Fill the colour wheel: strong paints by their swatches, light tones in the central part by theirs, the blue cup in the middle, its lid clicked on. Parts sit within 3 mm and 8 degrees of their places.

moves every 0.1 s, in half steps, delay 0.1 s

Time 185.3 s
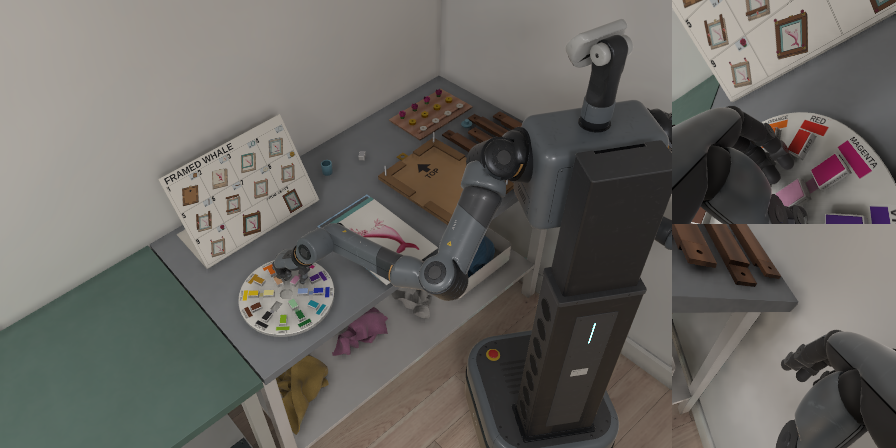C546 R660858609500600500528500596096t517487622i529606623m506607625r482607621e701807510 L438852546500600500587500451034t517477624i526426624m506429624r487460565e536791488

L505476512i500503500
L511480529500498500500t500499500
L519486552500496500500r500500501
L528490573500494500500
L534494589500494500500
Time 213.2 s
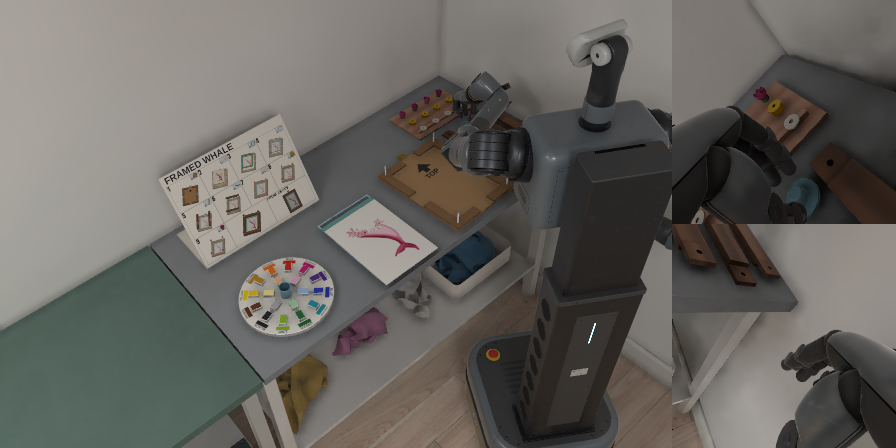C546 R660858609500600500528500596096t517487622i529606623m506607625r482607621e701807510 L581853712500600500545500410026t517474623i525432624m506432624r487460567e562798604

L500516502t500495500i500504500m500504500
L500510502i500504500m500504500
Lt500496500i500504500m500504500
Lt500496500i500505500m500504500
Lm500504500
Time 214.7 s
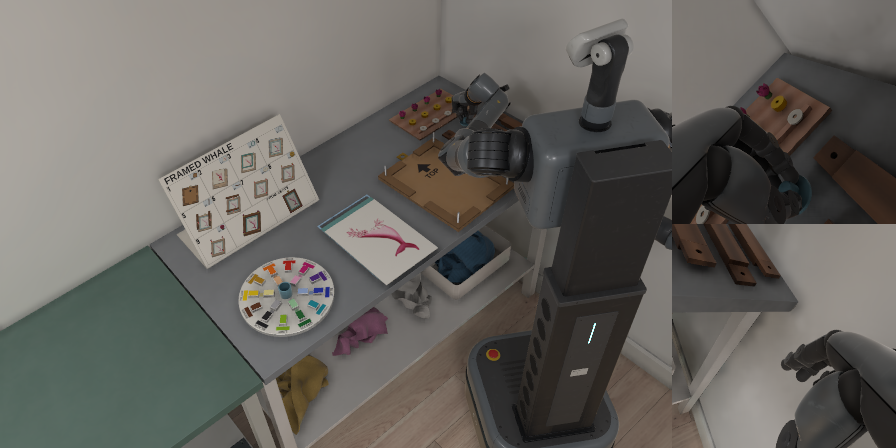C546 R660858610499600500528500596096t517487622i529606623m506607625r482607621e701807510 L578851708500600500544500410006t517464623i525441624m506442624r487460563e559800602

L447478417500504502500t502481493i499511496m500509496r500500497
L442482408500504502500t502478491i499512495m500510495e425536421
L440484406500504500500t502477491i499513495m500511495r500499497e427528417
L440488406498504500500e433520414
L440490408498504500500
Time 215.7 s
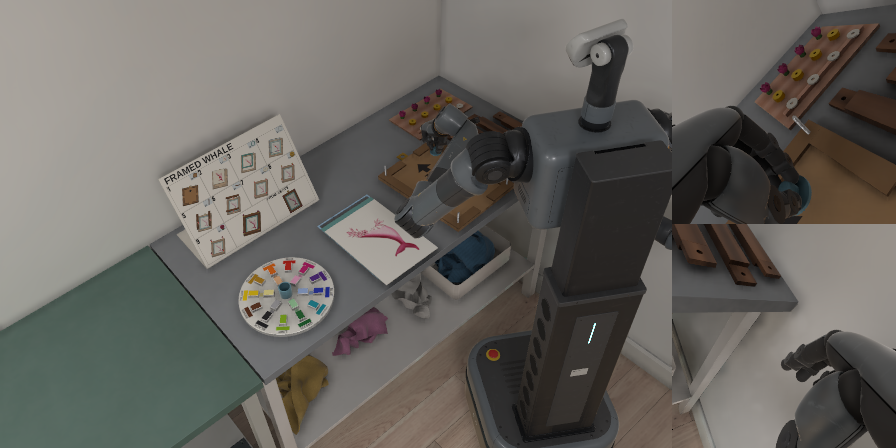C546 R660858609500600500528500596096t517487622i529606623m506607625r482607621e701807510 L548843661499600501537502407005t517464623i525442624m506442624r487458557e526812557

L434494410500504500500e457464394
L434494412500506500500
L434494412500506502500
L433494414500504502500
L433496414500504500500
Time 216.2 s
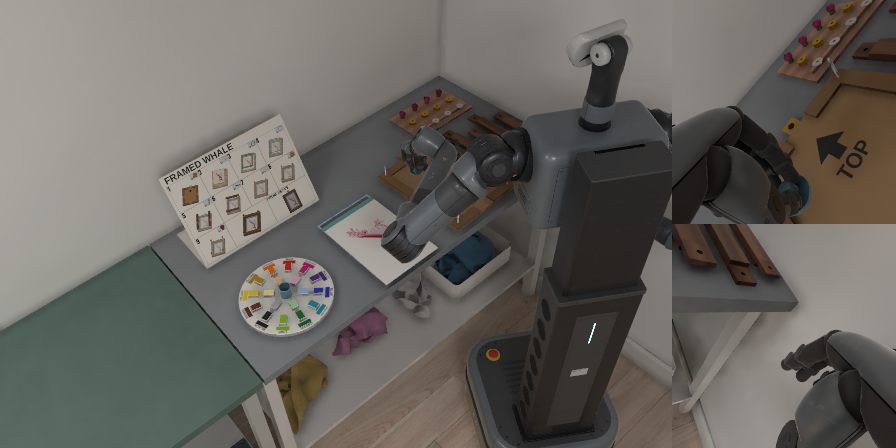C546 R660858609500600500528500596096t517487622i529606623m506607625r482607621e701807510 L530842637498600502532503405005t517464623i525442624m506442624r487458557e516802528

L431496414500506500500
L429496413500506502500
L429498415500504502500
L429498415498504502500
L427498415498506502500
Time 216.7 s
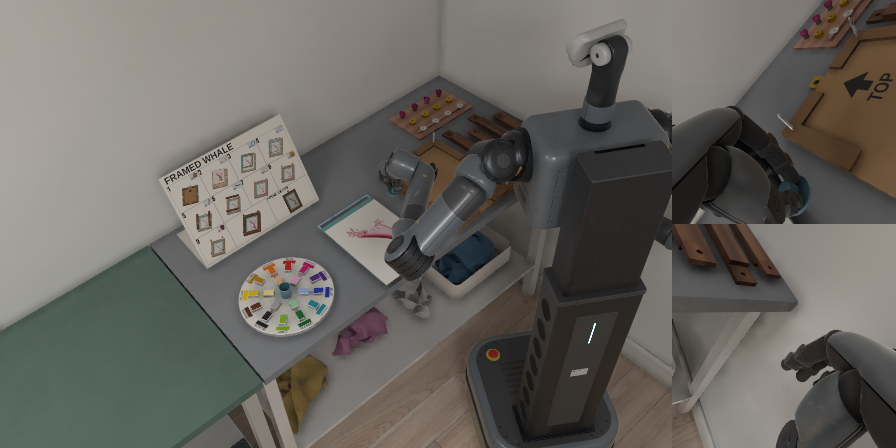C546 R660858609500600500528500596096t517487622i529606623m506607625r482607621e701807510 L512840614498600503528504404005t517464623i525442624m506442624r487458557e518786501

L427498417500506502500
L427498417500504500500e535452445
L427498419500504500500e544480454
L425498419500506502500e548498462
L425500419500506502500e547512470
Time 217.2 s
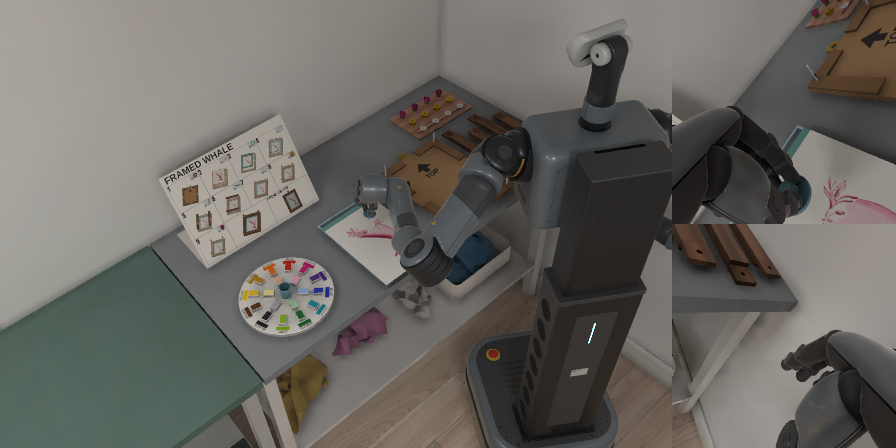C546 R660858609500600500528500596096t517487622i529606623m506607625r482607621e701807510 L492839592497600504523504403005t517464623i525442624m506442624r487458557e526772485

L425500419500506500500e544528482
L425500421500506500500e539542493
L425500423500506500500e534554505
L423500423498506502500e524564518
L421500423498506502500e513568529
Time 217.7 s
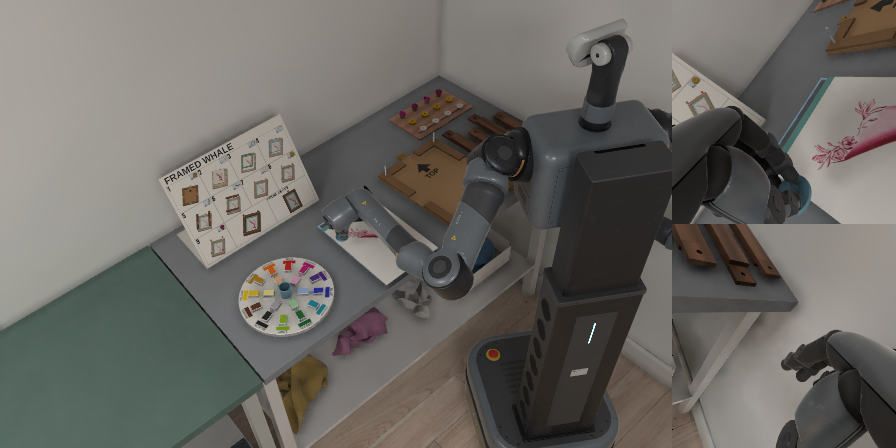C546 R660858609500600500528500596096t517487622i529606623m506607625r482607621e701807510 L472839570497600505518505402005t517464623i525442624m506442624r487458557e537780481

L420502425500506500500e501560536
L420504425500504500500e481530532
L420504427498504500500
L418502426498504502500
L420502429500504502500
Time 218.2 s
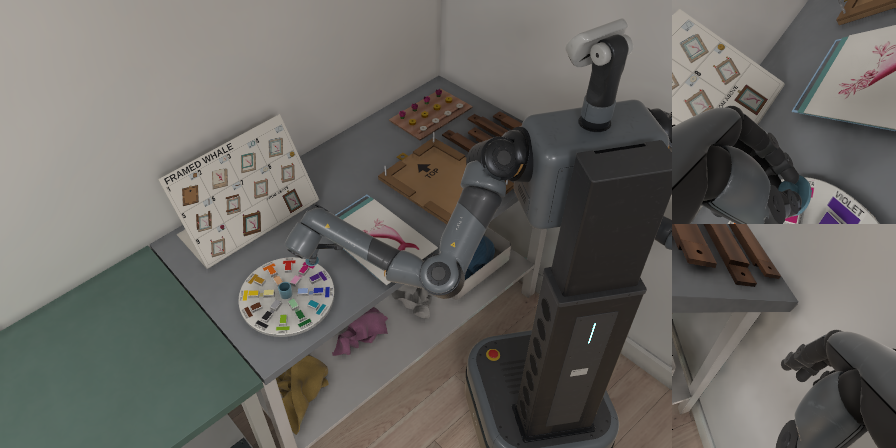C546 R660858609500600500528500596096t517487622i529606623m506607625r482607621e701807510 L450839550497600505514505401005t517464623i525442624m506442624r487458557e535791488

L427504435
L439506446500502500500
L455508462
L472508475
L487504487498500502500
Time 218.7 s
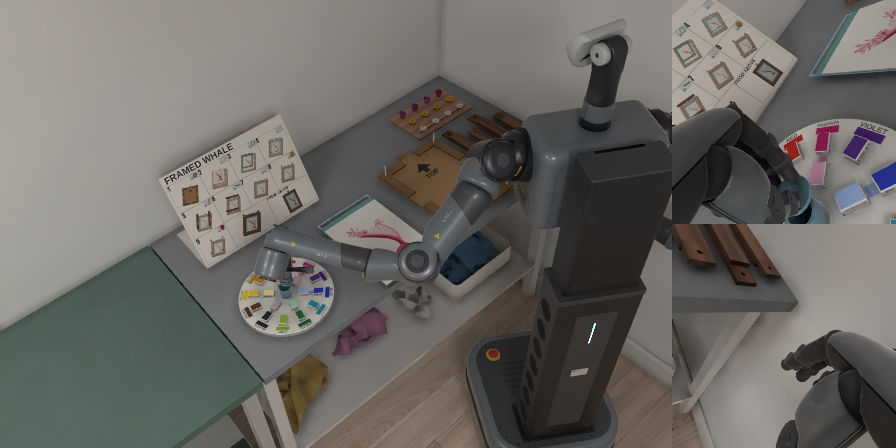C546 R659858609500600500528500596096t517487622i529606623m506607625r482607621e701807510 L434841535497600506512506401005t517464623i525442624m506442624r487458557e522787497

hold
L500500500
hold
Lt504478491r500499499
L498502500500500496500
L496506500503500490500
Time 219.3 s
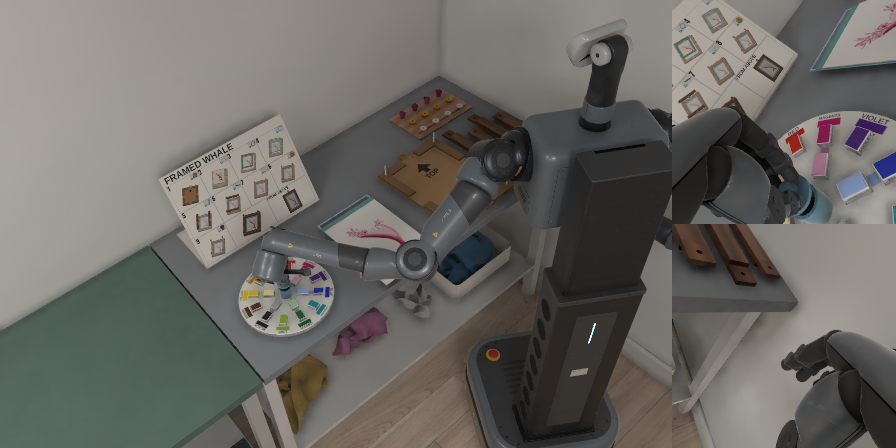C546 R660858609500600500528500596096t517487622i529606623m506607625r482607621e701807510 L433841535496600505511506401005t517464623i525442624m506442624r486458557e522787497

L496506500
L498508500
L500508500
L502510500
L500510500
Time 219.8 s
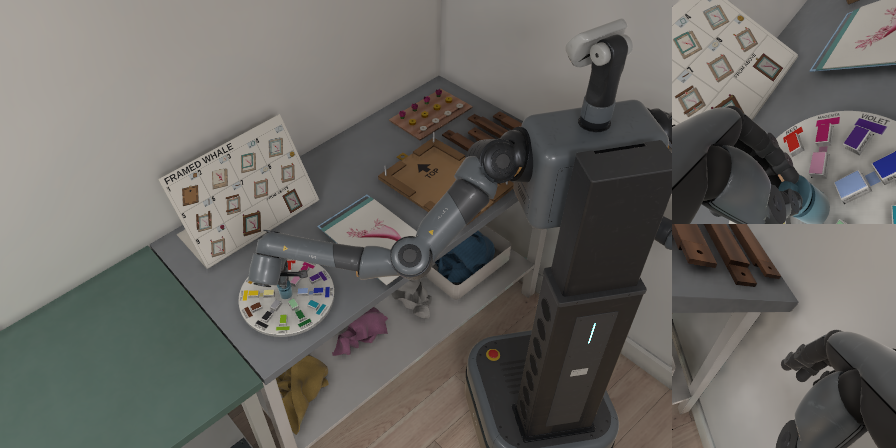C546 R660858609500600500528500596096t517487622i529606623m506607625r482607621e701807510 L432843535501600507512506401005t518464623i525442624m506442624r486457556e519786500

L500512500
L500512498
L500518496
L500524496
L498530496
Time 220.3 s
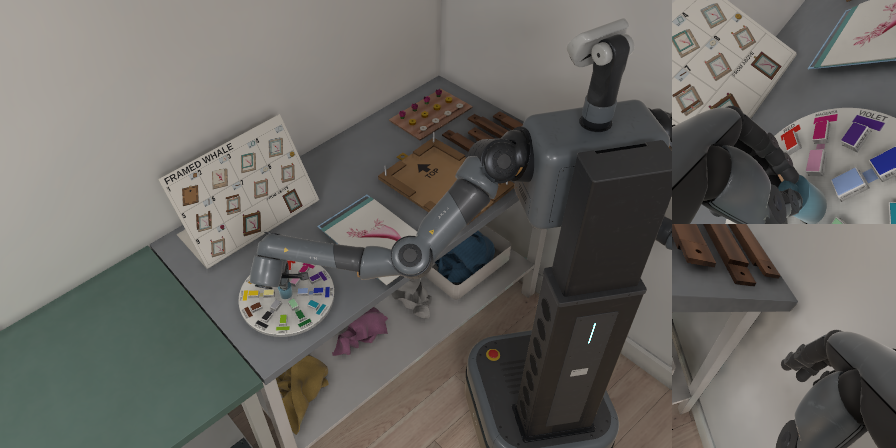C546 R660858609499600500528500596096t517487622i529606623m506607625r482607621e701807510 L433844535500600507512507401005t518463623i525442624m506442624r486457556e519787501

L498532496t502478490m500511495
L498534496
L498536496
L498534496
L498524498
L498514498
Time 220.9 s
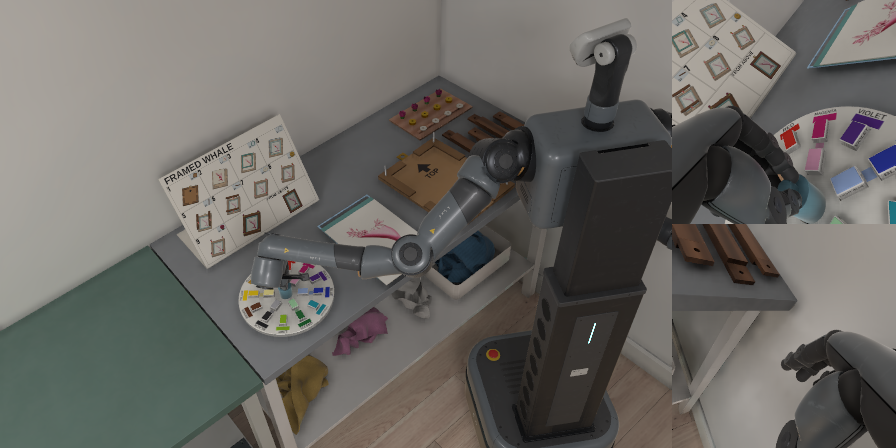C546 R660859609499600500528500596096t517487622i529606623m506607625r482607621e701807510 L433845535499600507511507401005t518463622i525441625m506442624r486457556e518787501

L498506500
L500498500
L500494500
L500492500
L500492500
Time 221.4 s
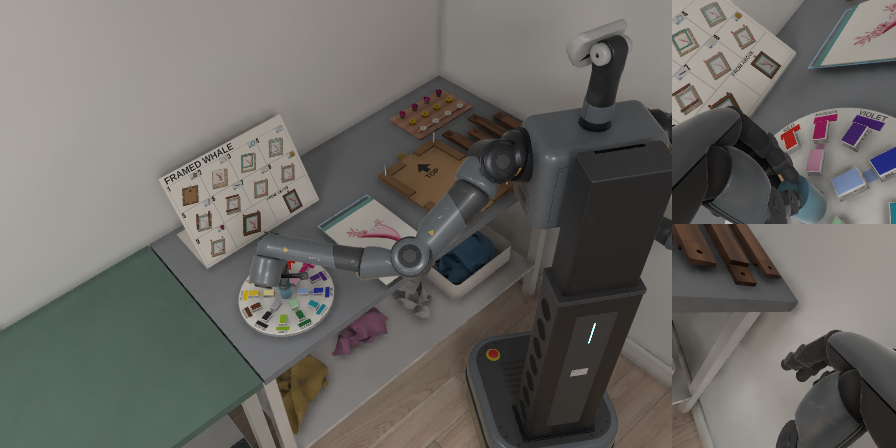C546 R660858609500600500528500596096t517487622i529606623m506607625r482607621e701807510 L432844535501600506512506401005t517463622i525441625m506442624r486457556e519787500

hold
hold
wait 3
L502498500
hold
L502500498
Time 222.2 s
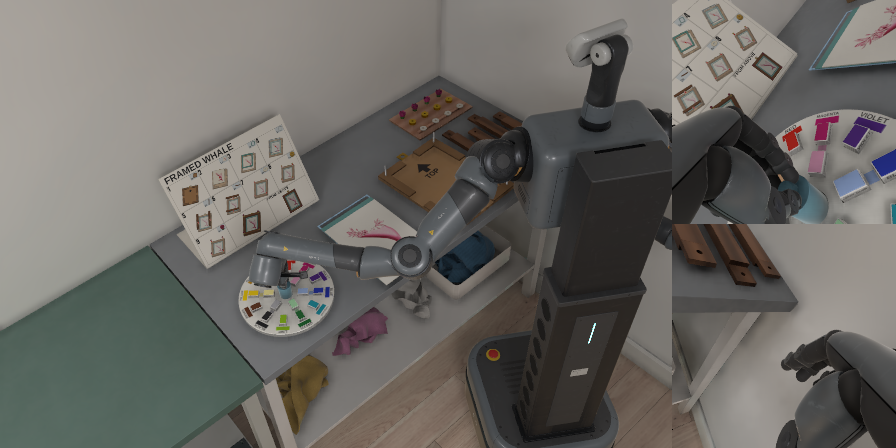C546 R660858609500600500528500596096t517487622i529606623m506607625r482607621e701807510 L432843535500600506512506401005t517463622i525441625m506442624r486457556e519787500

hold
hold
hold
L502502500
L502506500t502483494i499510496m500508496
L500506500t501494498i500503499m500503499
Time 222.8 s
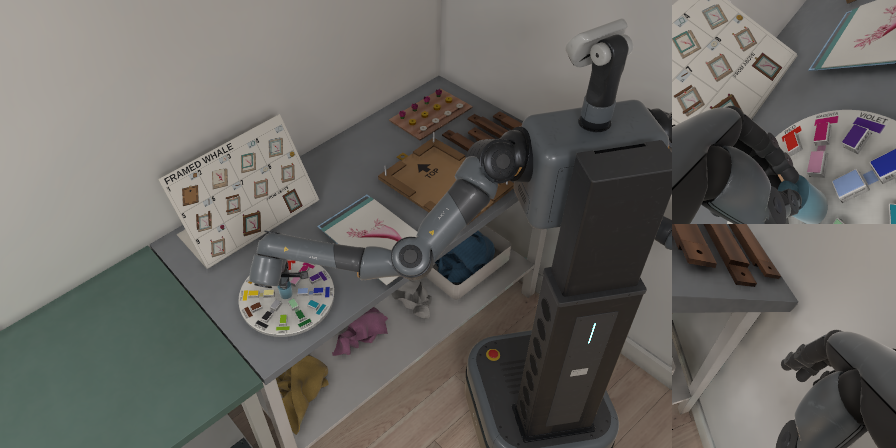C546 R660858609500600500528500596096t517487622i529606623m506607625r482607621e701807510 L433843535500600506512506401005t517463622i525441625m506442624r486457556e519787500

L500504500t500501500i500499500m500499500
L500502500t500501500i500499500
Lt500501500i500498500m500498500
Lt500502500i500498500m500497500
Lt500506500i501493500m500494500r500501502
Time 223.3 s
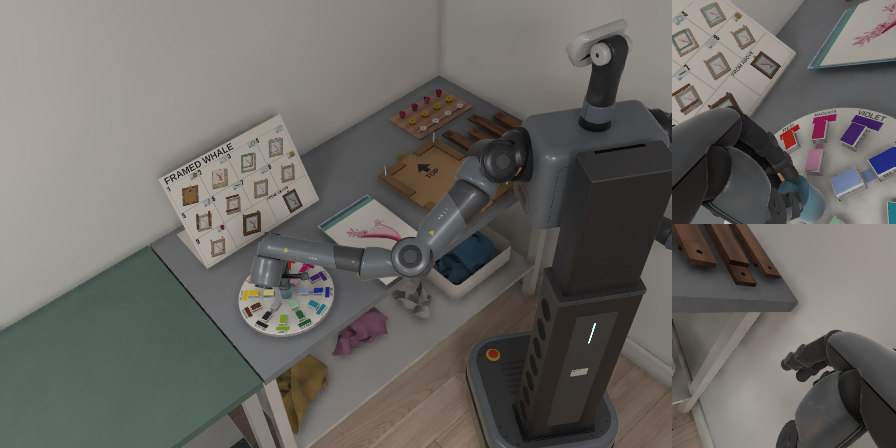C546 R660858609500600500528500596096t517487622i529606623m506607625r482607621e701807510 L433844535500600506512506401010t517466623i525439625m506440624r486457556e519787500

Lt500512501i501488500m500487500r500501505
Li501490500m500490500r500501506
L500496500r500501505
L500490500t499503500i500499500r500501505
L500482500r500501504
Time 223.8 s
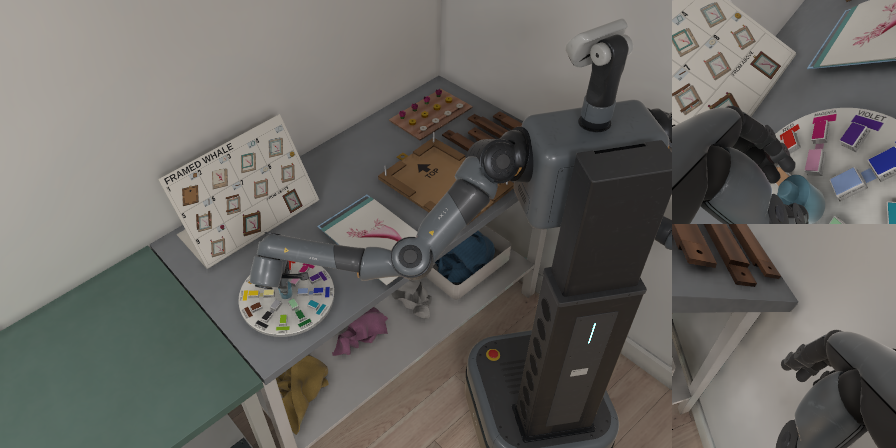C546 R660858609500600500528500596096t517487622i529606623m506607625r482607621e701807510 L433844535500600506512506401033t517477624i526428625m506428624r487458562e519787500

L502474500t500502500i500499500m500499500r500501503
L508458499t500508500i501493500m500493500r500501502
L517444493498500500500t500513500i501488500m500488500
L533430489496500500500i501489500m500489500e528478454
L547424486496500500500e541480447
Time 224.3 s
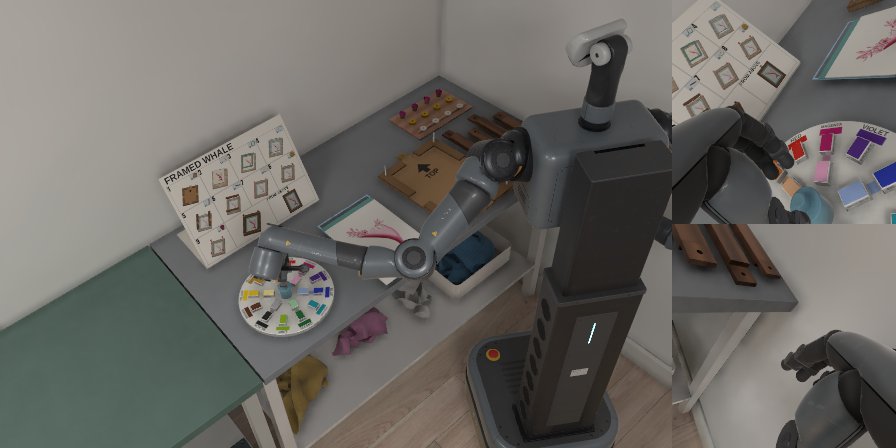C546 R659858609500600500528500596096t517487622i529606623m506607625r482607621e701807510 L434835534500600506512506401046t517484624i526422625m506421624r487460566e521785496

L562426481494500499500e552502456
L568436478494500499500e557522471
L566458478496500500500e554532483
R500500500 L558478481496500500500
L541496486
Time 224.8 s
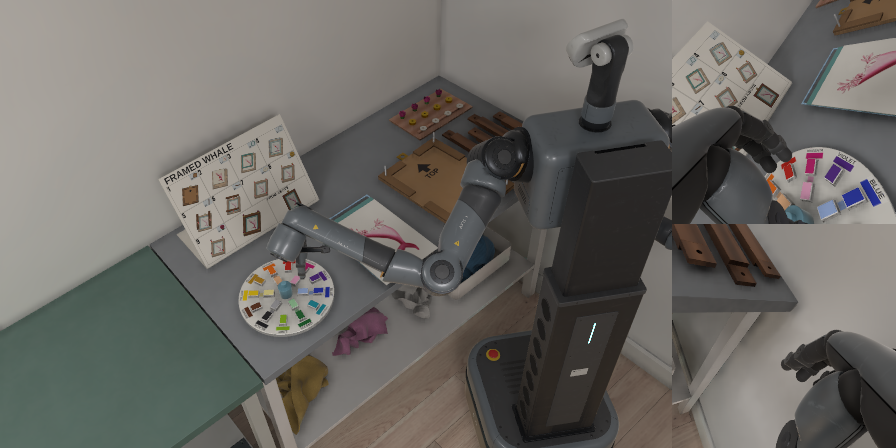C546 R660858609500600500528500596096t517487622i529606623m506607625r482607621e701807510 L450818529499600501512501401060t517491623i527415625m506415624r487460567e535786486

L527506490
L514508497
hold
hold
hold
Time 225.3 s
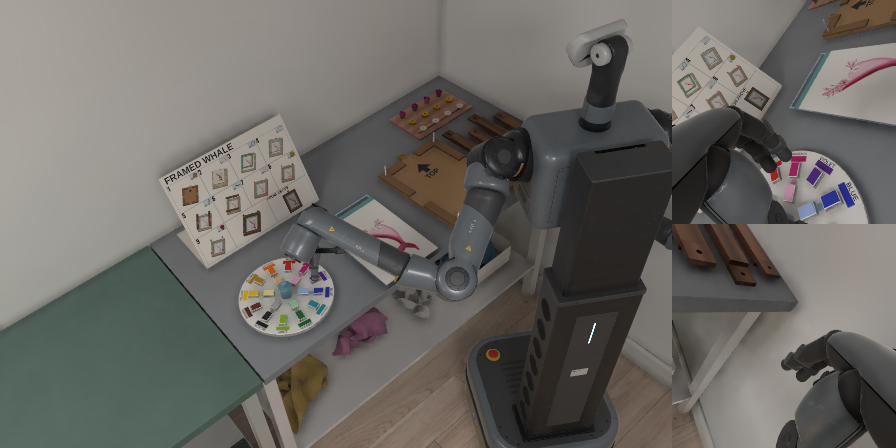C546 R660858609500600500528500596096t517487622i529606623m506607625r482607621e701807510 L457818527500600500512500401060t517491623i527415625m506415624r487460567e541788483

hold
hold
hold
hold
hold
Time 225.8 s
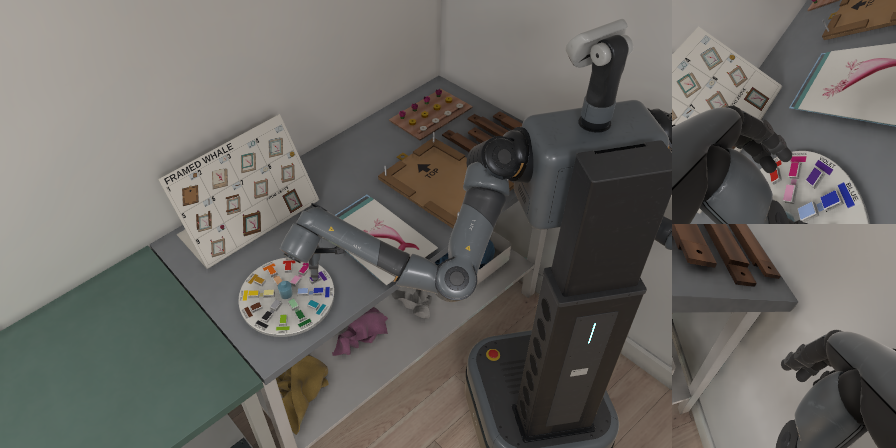C546 R660858609500600500528500596096t517487622i529606623m506607625r482607621e701807510 L457818527500600500512500401060t517491623i527415625m506415624r487460567e541788483

hold
hold
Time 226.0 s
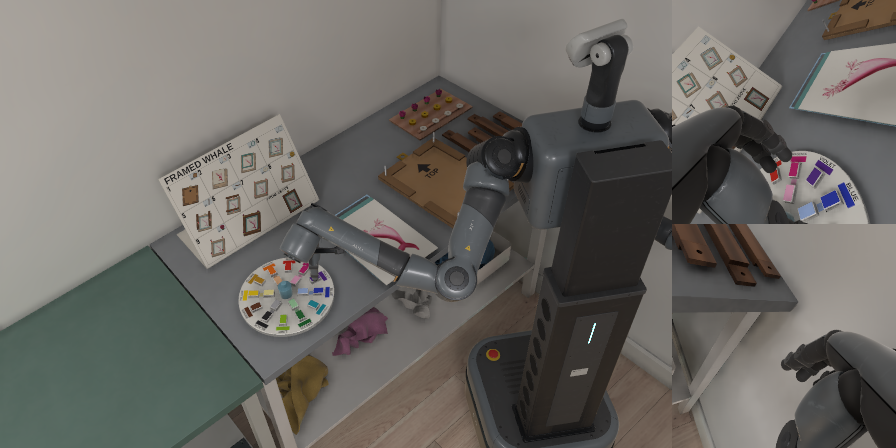C546 R660858609500600500528500596096t517487622i529606623m506607625r482607621e701807510 L457818527500600500512500401060t517491623i527415625m506415624r487460567e541788483

hold
hold
hold
hold
hold
hold
hold
hold
hold
hold
hold
hold
hold
hold
hold
L500500500
done
